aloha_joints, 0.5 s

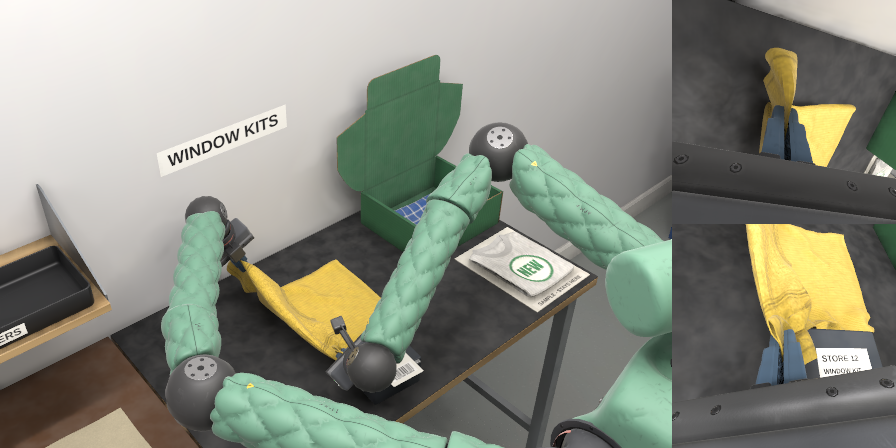R joints 108 1 -113 116 60 -99 -75, 639 160 95, 73 -27 -63, 1 -91 41, 3. L joints 92 33 -94 69 109 -70 -148, 1001 169 111, 9 -41 -91, -2 -91 41, 3. Torso joints 555. Base. Camera -201 833 1223, 63 -50 -59, -63 -78 -2
[1.612, 0.581, -1.632, 1.199, 1.910, -1.230, -2.586, 0.02, 1.885, 0.017, -1.969, 2.024, 1.049, -1.729, -1.310, 0.02, 0.555, 0.000, 0.000, 0.000]

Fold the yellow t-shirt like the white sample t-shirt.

[1.540, 0.626, -1.587, 1.182, 1.939, -1.205, -2.678, 0.00, 1.844, -0.073, -1.987, 1.923, 1.077, -1.751, -1.343, 0.00, 0.555, 0.000, 0.000, 0.000]
